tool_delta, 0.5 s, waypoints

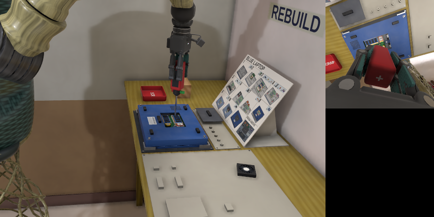R 78 376 1187, 0 100 -1, -42 -1 -91, 41. Camera 607, 2 40 92, 100 -5 0

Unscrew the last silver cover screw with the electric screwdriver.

R487391494501500463490
